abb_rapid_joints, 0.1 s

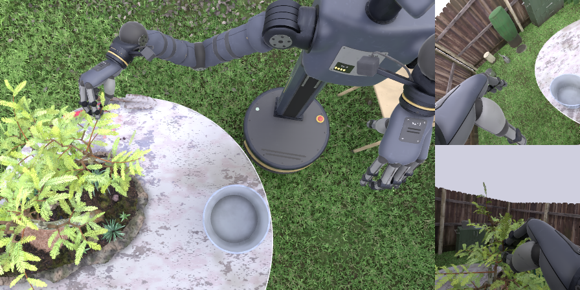R joints 2 45 67 109 -124 68 -164, 403 -666 641, 81 -2 -58, 45 -63 64, 0, tips 13 40 123, 24 52 126, 6 51 124, -10 40 65, -21 39 59. L joints 142 9 -87 79 104 -98 71, 439 -42 816, 0 0 -100, -100 0 0, 96, tips 15 12 123, 21 -106 124, 4 -106 125, -13 -107 122, -28 -104 102. Torso joints 862. Camera 612 -308 1429, -22 -5 -97, -17 99 -1
T_ROB_R: MoveAbsJ [2.4,45.2,67.2,109.0,-123.8,67.6,-163.7], vmax, fine, tool0;
T_ROB_R: g_MoveTo 0.0;
T_ROB_R: Set_thumb [12.5,40.5,122.7];
T_ROB_R: Set_index [23.6,51.7,125.7];
T_ROB_R: Set_middle [6.3,51.0,123.7];
T_ROB_R: Set_ring [-9.9,40.0,65.1];
T_ROB_R: Set_little [-21.2,39.2,58.6];
T_ROB_L: MoveAbsJ [142.5,9.1,-87.3,79.0,104.1,-97.9,71.3], vmax, fine, tool0;
T_ROB_L: g_MoveTo 96.0;
T_ROB_L: Set_thumb [15.0,12.0,123.1];
T_ROB_L: Set_index [21.1,-105.7,124.2];
T_ROB_L: Set_middle [4.0,-106.2,125.3];
T_ROB_L: Set_ring [-12.5,-106.9,121.5];
T_ROB_L: Set_little [-28.1,-104.4,102.2];
Set_torso [861.8];

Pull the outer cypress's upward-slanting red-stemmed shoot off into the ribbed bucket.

T_ROB_R: MoveAbsJ [2.3,45.3,67.6,109.3,-123.7,67.9,-163.6], vmax, fine, tool0;
T_ROB_R: Set_thumb [19.1,69.4,108.3];
T_ROB_R: Set_index [18.6,33.6,117.2];
T_ROB_R: Set_middle [5.2,38.7,116.4];
T_ROB_R: Set_ring [-9.9,40.0,62.1];
T_ROB_R: Set_little [-20.4,39.2,56.2];
T_ROB_L: MoveAbsJ [142.5,9.2,-87.2,79.3,104.2,-97.9,71.4], vmax, fine, tool0;
